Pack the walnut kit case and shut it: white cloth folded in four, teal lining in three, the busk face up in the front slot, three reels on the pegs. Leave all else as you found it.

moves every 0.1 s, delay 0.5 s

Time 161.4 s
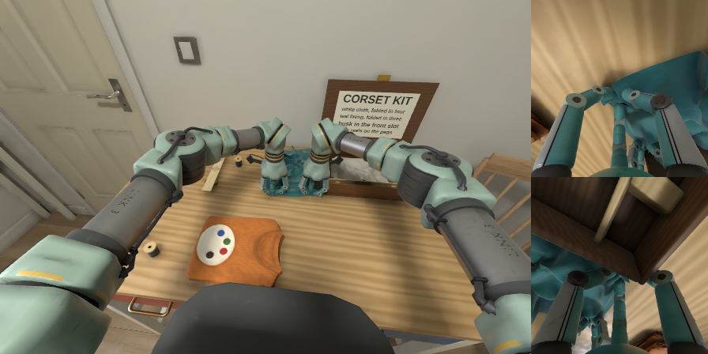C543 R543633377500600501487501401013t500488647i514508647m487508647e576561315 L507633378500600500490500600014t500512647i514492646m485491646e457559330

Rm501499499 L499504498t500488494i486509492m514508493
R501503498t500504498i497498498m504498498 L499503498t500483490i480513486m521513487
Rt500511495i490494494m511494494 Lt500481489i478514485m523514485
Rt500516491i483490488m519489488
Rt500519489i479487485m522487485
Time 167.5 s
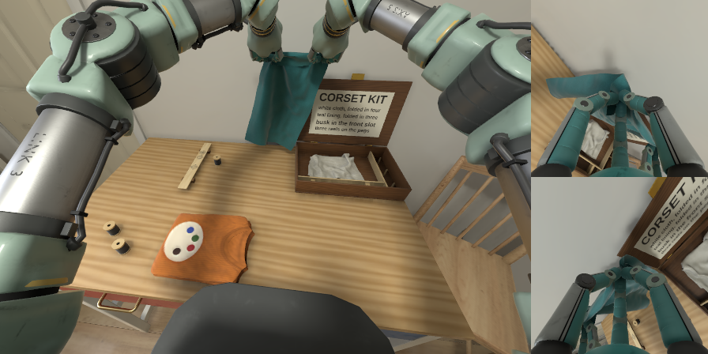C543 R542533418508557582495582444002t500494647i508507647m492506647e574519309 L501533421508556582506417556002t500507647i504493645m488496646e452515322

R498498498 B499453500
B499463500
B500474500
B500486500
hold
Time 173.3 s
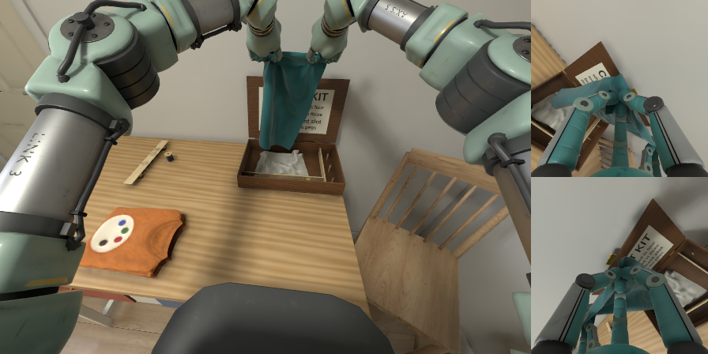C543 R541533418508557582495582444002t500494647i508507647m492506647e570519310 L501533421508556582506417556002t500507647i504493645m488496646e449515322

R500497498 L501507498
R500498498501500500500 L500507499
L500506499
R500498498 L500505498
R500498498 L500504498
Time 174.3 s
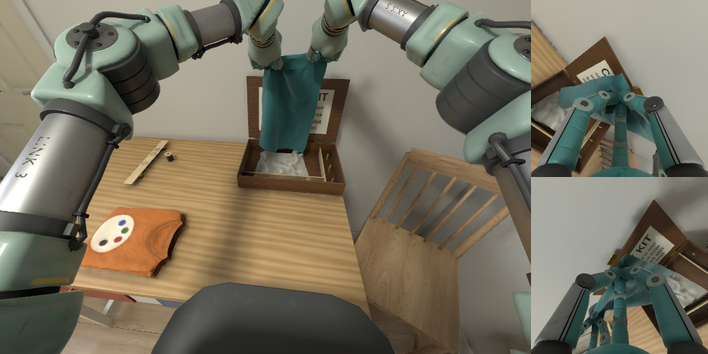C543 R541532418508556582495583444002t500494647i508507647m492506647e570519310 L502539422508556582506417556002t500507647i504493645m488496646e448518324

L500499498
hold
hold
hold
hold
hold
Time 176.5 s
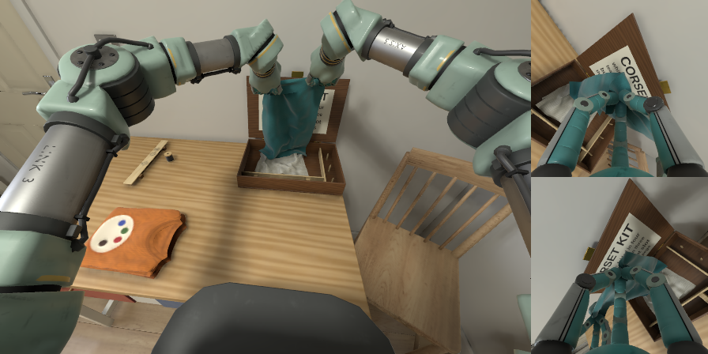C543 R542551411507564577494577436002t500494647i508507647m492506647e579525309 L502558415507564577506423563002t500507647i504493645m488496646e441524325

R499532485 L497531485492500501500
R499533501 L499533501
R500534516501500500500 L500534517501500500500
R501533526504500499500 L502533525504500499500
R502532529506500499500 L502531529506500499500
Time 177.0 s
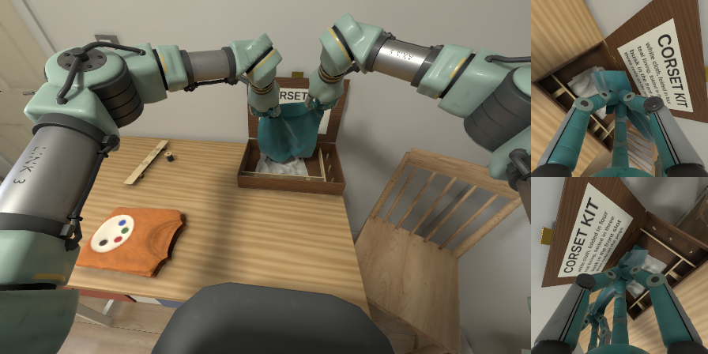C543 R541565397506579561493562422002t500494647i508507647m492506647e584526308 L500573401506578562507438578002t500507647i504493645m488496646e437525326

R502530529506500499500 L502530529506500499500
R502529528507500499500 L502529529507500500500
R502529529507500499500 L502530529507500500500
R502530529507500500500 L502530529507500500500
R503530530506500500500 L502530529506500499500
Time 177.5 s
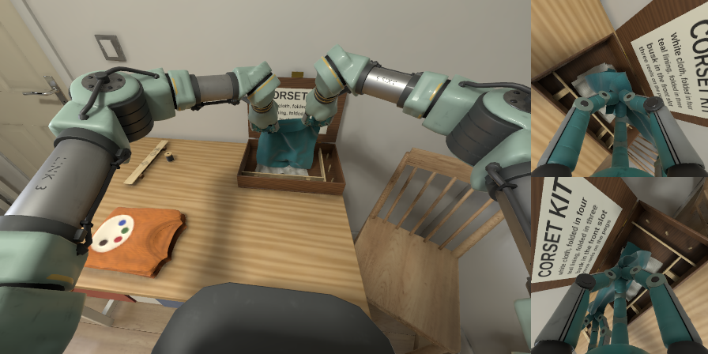C543 R541578404506578562493563422002t500494647i508507647m492506647e582536311 L501586407506578563507437577002t500507647i504493645m488496646e440535328

R502531528506500500500 L502530529506500499500
R502531525505500499500 L502530526505500499500
R500532510500500500500 L500530514500500500500
R499533494494500500500 L499528501494500501500
R498531479489500501500 L498525488489500501500
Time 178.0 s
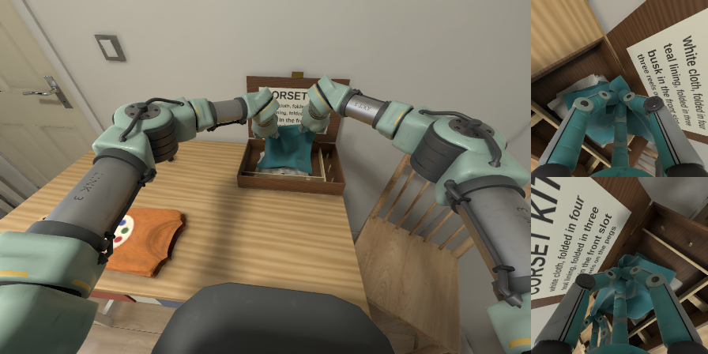C543 R542592417507572569493569428002t500494647i508507647m492506647e574548315 L502599421506572569507430572002t500507647i504493645m488496646e448548330

R498530472487500501500 L499522481487500501500
R498529468485500501500 L498522478485500501500
R498530468485500501500 L498521478485500502500
R497529469485500502500 L497520478485500502500
R498527471485500502500 L498518479486500501500
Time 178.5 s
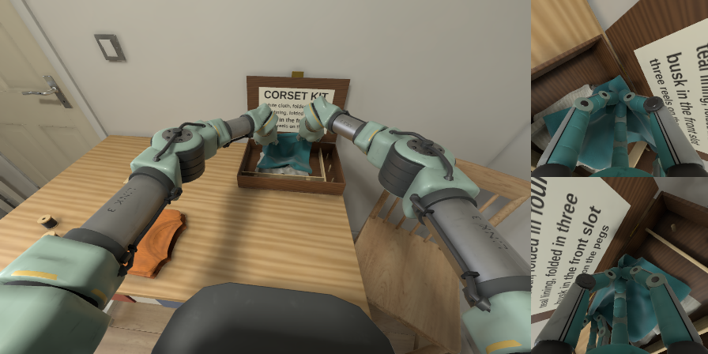C543 R542606421507574567493567426002t500494647i508507647m492506647e566557316 L502612427506574567507433574002t500507647i504493645m488496646e458558329

R498523475487500502500 L497514482487500501500
R499519480489500501500 L498510483489500501500e550508485
R499513487493500500500 L498505485e542506487
Le521503494
hold
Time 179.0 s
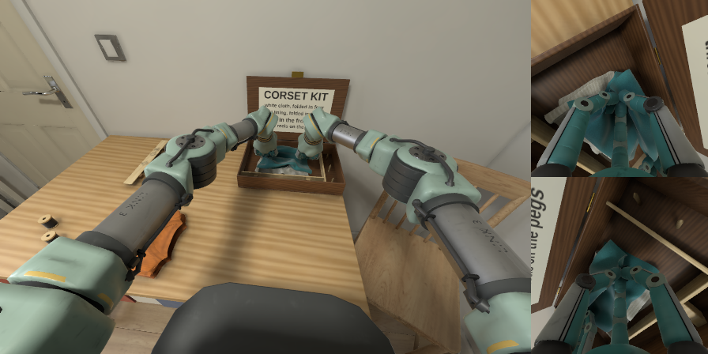C543 R541620408505587550492550414002t500494647i508507647m492506647e569560316 L501623419505587550508450586002t500507647i504493645m488496646e464561328

R499498498
hold
hold
hold
hold
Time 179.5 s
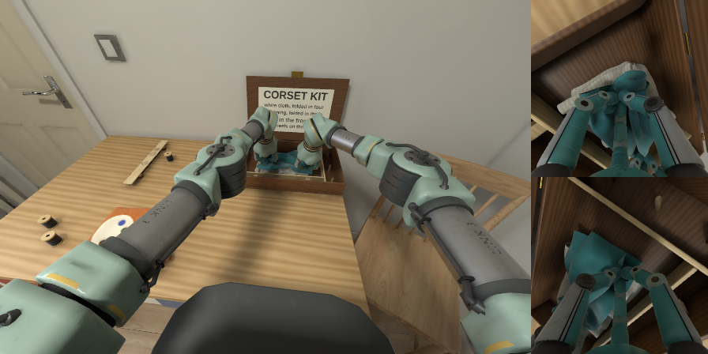C543 R540626404504591540492541409002t500494647i508507647m492506647e568562316 L501626416504591541509459591002t500507647i504493645m488496646e479563324

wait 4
R500498497 L499494495e472497509
L498494491e449494515
L494497483
L492500478499500499500
L494499480
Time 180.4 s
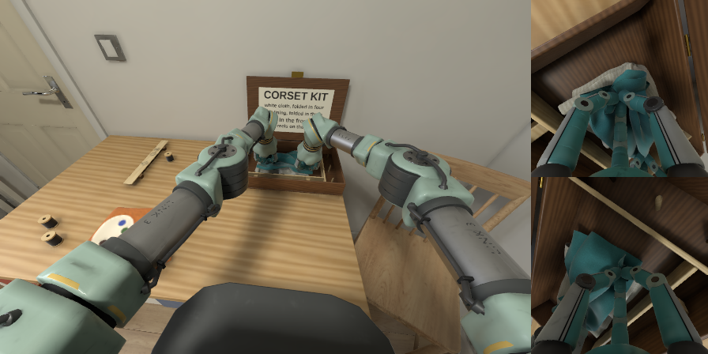C543 R540626404504591540492541409002t500494647i508507647m492506647e568562316 L501626416504591541509459591002t500507647i504493645m488496646e479563323

L497500482
L499501486
L499500491
L499499495
hold
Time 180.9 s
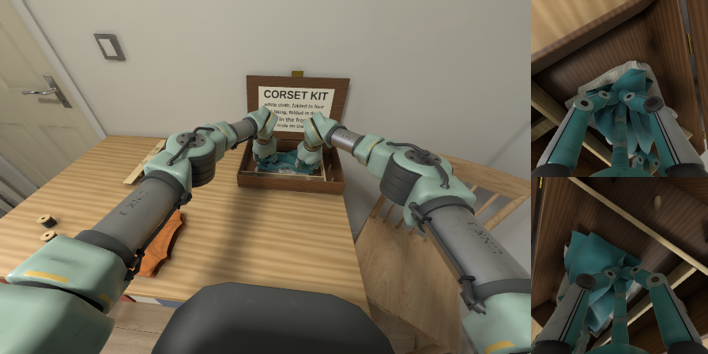C543 R541625403504591540492541409002t500494647i508507647m492506647e569561316 L500624412503591541508459591002t500507647i504493645m488495646e457558329

hold
R500498498
hold
hold
L501498497
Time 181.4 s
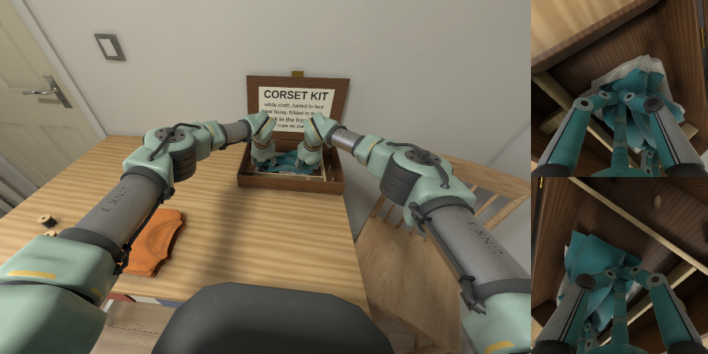C543 R541625404504591540492541409002t500494647i508507647m492506647e568561316 L499625408504591541509459591002t500507647i504493645m488495646e452557330

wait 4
Rt500511493i486490490m515490490 Lt500490493i492509492m515506491
Rt500495498i501499497m500499497 Lt500511498i511498499m497496498
Rt500481500i514506500m487506500 Lt500528500i526489502m481487501
Rt500479500i517508500m484509500 Lt500527500i529486502m477484501
Rt500482501i516509502m484509502 L499498498t500524501
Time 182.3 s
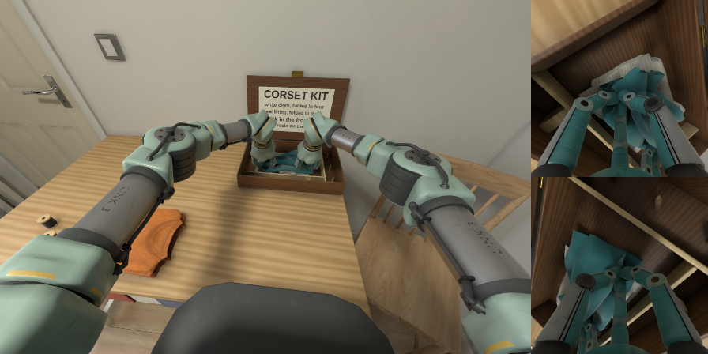C543 R541625404504591540492541409002t500494647i508507647m492506647e568561316 L499625408504591541509459591002t500507647i504493645m488495646e453557330

Rt500492500i508504501m492505501 Lt500511499i511494500m490494500
Rt500498500 Lt500505500m497498500
Lt500501500
hold
R499497498 L499497497
L499496497
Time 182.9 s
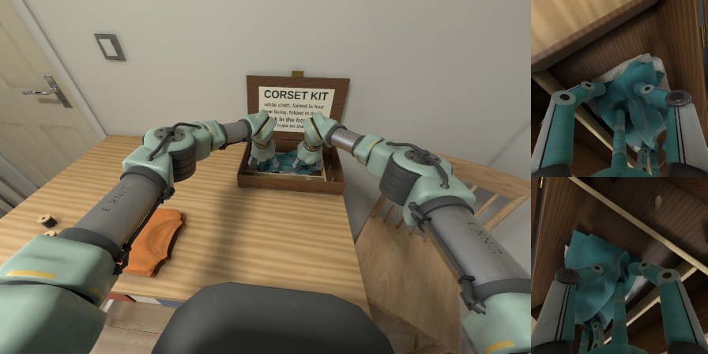C543 R541625404504591540492541409038t500472647i523513646m477513647e568561316 L499625408504591541509459591058t500537647i532481646m468481647e453557330

L499494496
L499491496
R500497497 L499487495
R500494496 L500476495
R500490495 L499465494
R500483495 L498452494
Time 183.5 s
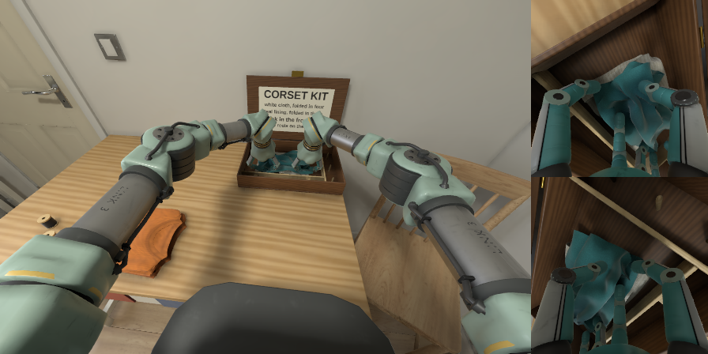C543 R540625404504591540492541409040t500472647i524514647m476514647e568561316 L499624408504591541509459591062t500539647i534480646m466481647e452557330

R500475494 L495448492
R500463494 L480457488499503501500
R500453493 L460473483497505503500
R502449485499500500500 L443489480496507504500
R505451474498500500500 L435497479496507504500
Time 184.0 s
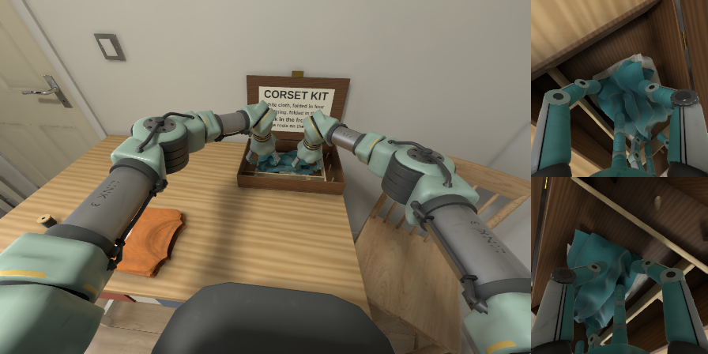C543 R540622403504591540492541409040t500472647i524514647m476514647e569560316 L499614406504591541509459591062t500539647i534480646m466481647e449549330

R512461458497501500500 L433501478496508504500
R517471445496501501500 L434503478496508504500
R521480437495501501500 L435503477496508504500
R522483435494500501500 L435502478496508504500
R521484435494500501500 L434502478495508504500
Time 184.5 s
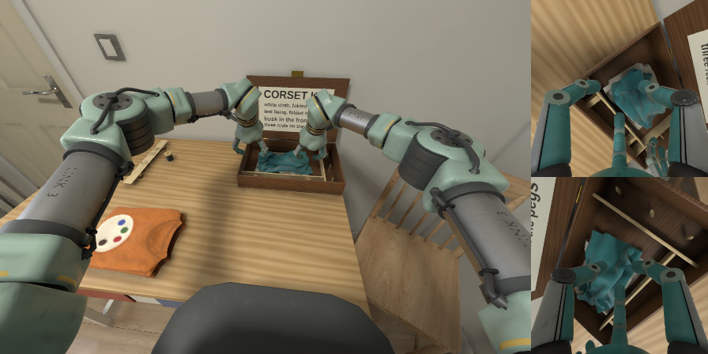C543 R541605399504592540492540409040t500472647i524514647m476514647e576548315 L483603400503593538516462591062t500539647i534480646m466481647e431540328

R521483435494500501500 L434503478495508503500
R521484434494501501500 L434503477495509503500
R521483434494501500500 L434503476495509503500
R521483434494501500500 L435502476495509504500
R521483435493500500500 L436502476494508503500
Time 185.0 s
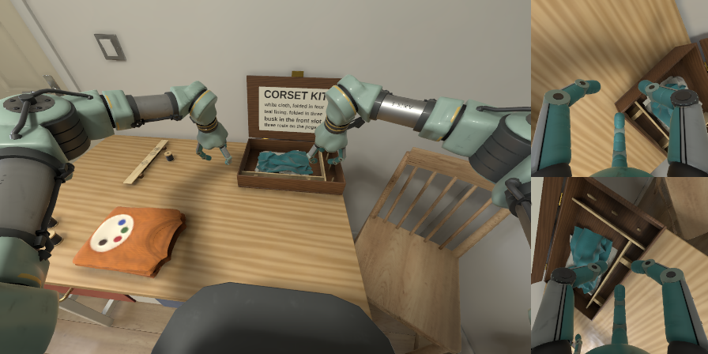C543 R548595374504594535491535407040t500472647i524514647m476514647e598539305 L454604392502595532529469590062t500539647i534480646m466481647e406539320

R521484435493500501500 L436502476494509503500
R521484435494500501500 L436502476494509503500
R521484436494501501500 L435502475495509503500
R520484439494501501500 L435502475495508502500
R517486449 L435501475494508502500
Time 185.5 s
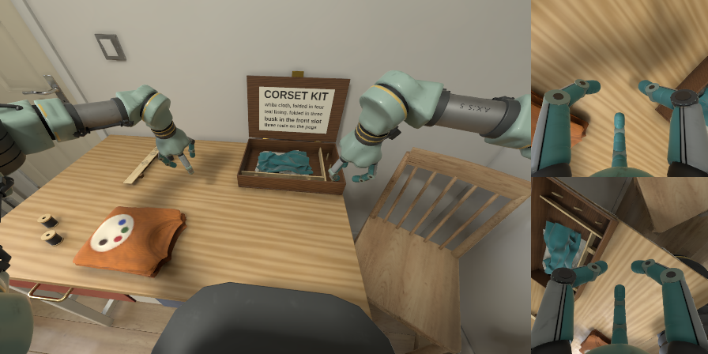C543 R558587344503596527490527404040t500472647i524514647m476514647e615533292 L423606381501597524543478587062t500539647i534480646m466481647e387539308

R513490461496500500500 L435502476494508502500
R509493473497500500500 L436501476494509502500
R506495481 L436501475494508501500
R504496488 L436501475495508501500
R502497493499500500500 L436500475495508501500
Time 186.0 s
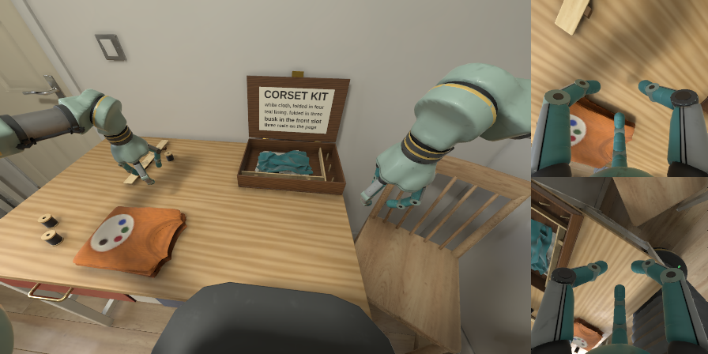C543 R565582320502598520489520403040t500472647i524514647m476514647e627530277 L398608372501599517554485583062t500539647i534480646m466481647e375541296

L436500475495508501500
L436500476494508501500
L441500477495508501500
L448500479495507501500
L461499484497505501500
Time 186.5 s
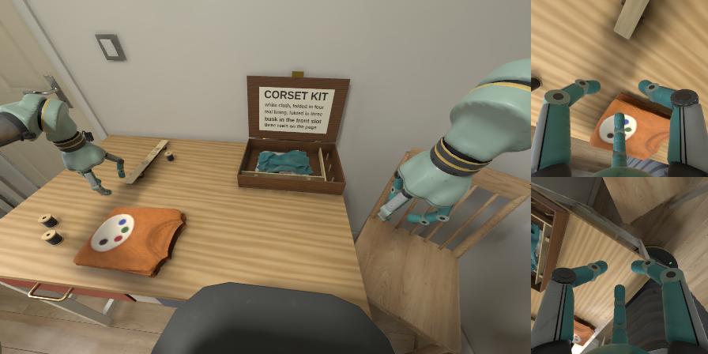C543 R568580312502598518489518402040t500472647i524514647m476514647e630529272 L370609362501600509564493577062t500539647i534480646m466481647e368543286

L474499489498503501500
L487498494499502501500
hold
L499498498
hold
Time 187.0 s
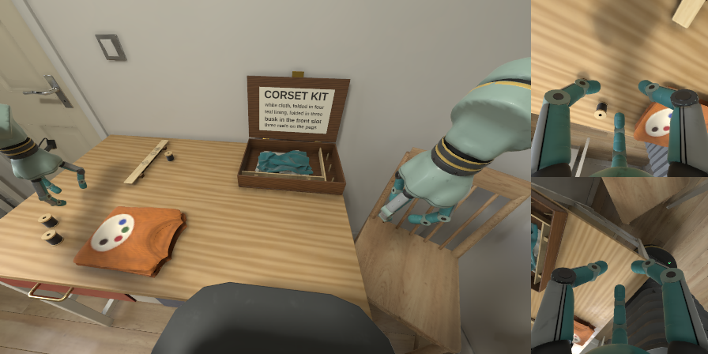C543 R568580312502599517489517402040t500472647i524514647m476514647e630529272 L345610353501600501571498570062t500539647i534480646m466481647e368544286

R501499499
hold
hold
L502498499
R502500500 L503498500
hold
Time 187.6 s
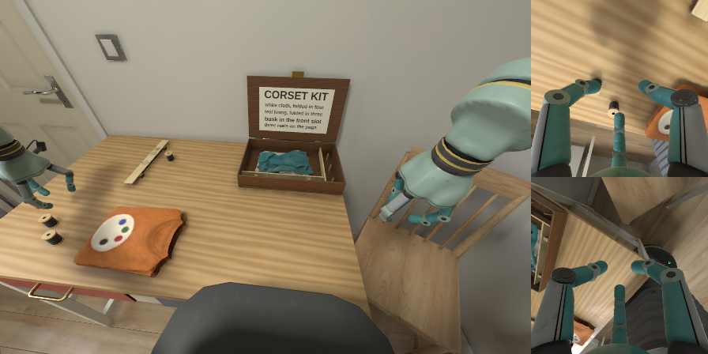C543 R568580312502599517489517402040t500472647i524514647m476514647e630529272 L342610352501600500573500569062t500539647i534480646m466481647e368544286

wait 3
B499501499
B497505494
B493512486
B488520477
B483528468
B480535461
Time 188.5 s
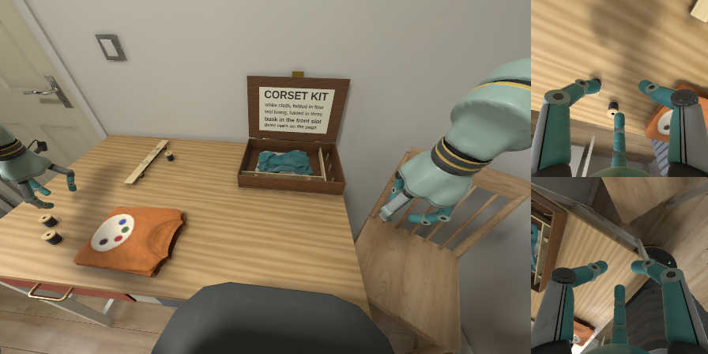C543 R568580313502599517489517402040t500472647i524514647m476514647e630530272 L342610352501600500573500569062t500539647i534480646m466481647e368544287

B477542453
L499500499 B473547447
B470553440
B469557436
B467561432
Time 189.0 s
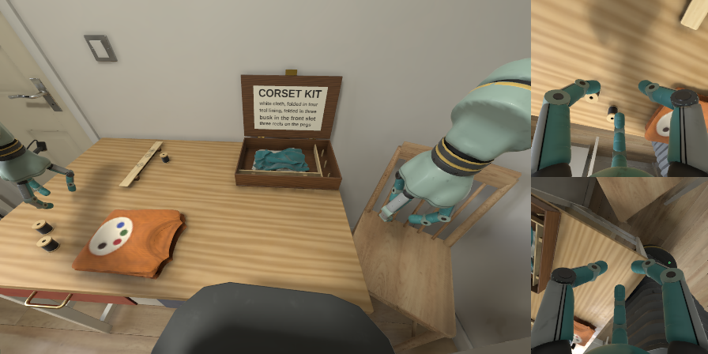C543 R568580312502599517489517402040t500472647i524514647m476514647e628529269 L342609352500600500573500569062t500539647i534480646m466481647e366544287

B465564429
B464566426
B465567425
B465566426
B465565427
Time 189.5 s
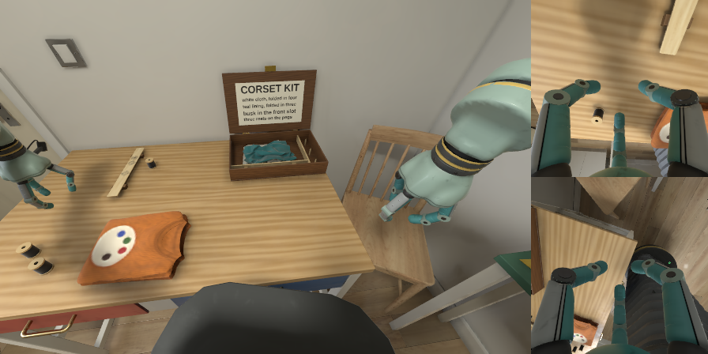C543 R568580313502598517489517402040t500472647i524514647m476514647e627530268 L342610352500600500573500569062t500539647i534480646m466481647e366544289

B466563429
B467561432
B469557437
B471552442
B474546448
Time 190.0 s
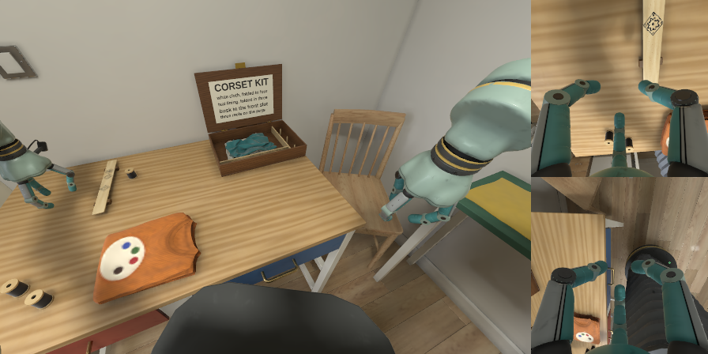C543 R568580313502598517489517402040t500472647i524514647m476514647e628530268 L342610352501600500573499569062t500539647i534480646m466481647e367544289

B477540455
B481533462
B485526470
B489518479
B494511488
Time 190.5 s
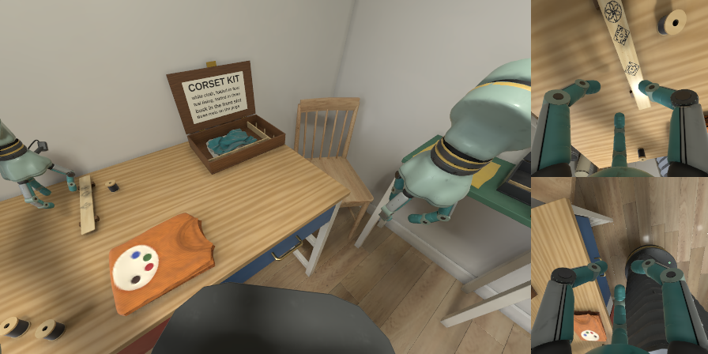C543 R569580313502598517489517402040t500472647i524514647m476514647e629530269 L342610353501600500573499569062t500539647i534480646m466481647e368544289

hold
hold
hold
hold
hold
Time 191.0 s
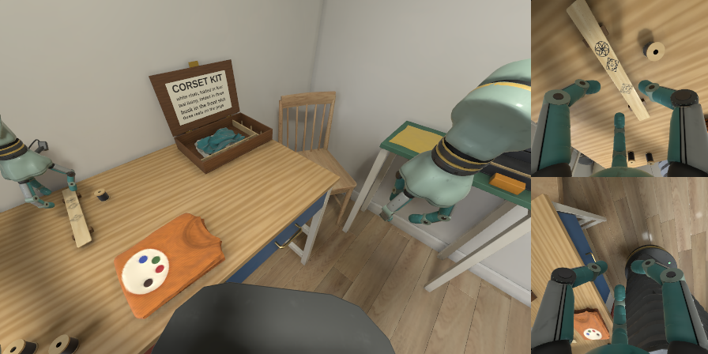C543 R569580313502598517489517402040t500472647i524514647m476514647e631530272 L343610353501600500573499569062t500539647i534480646m466481647e369544287

hold
hold
hold
hold
L501507496
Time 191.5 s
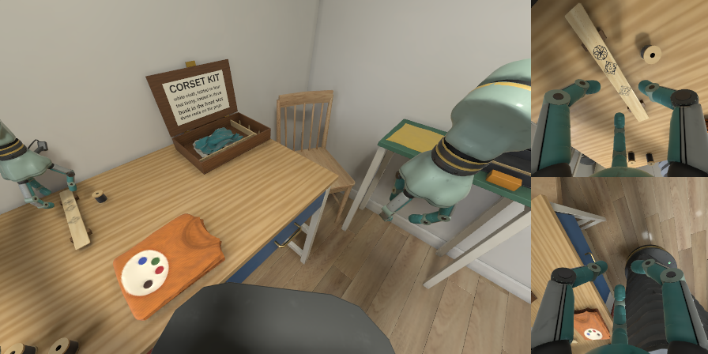C543 R568580313502599517488517402040t500472647i524514647m476514647e630529272 L342610352500600500573500569062t500539647i534480646m466481647e368544286

L500518493
L499531490
L499536489
L499534491500499501500
L500529493
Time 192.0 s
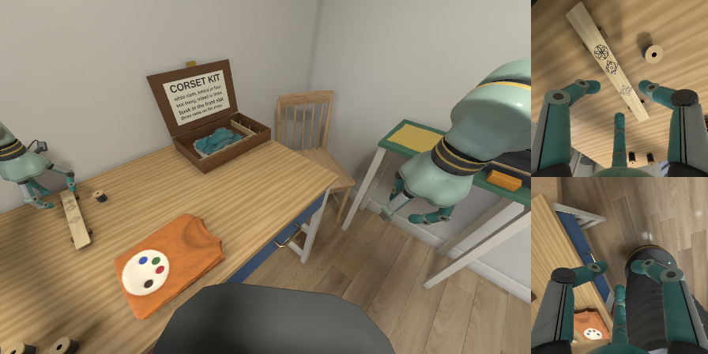C543 R568580313502599517489517402040t500472647i524514647m476514647e630529272 L342610352501600500573500569062t500539647i534480646m466481647e368544287

L501524496
L501520497
L501513499
L501505499
hold
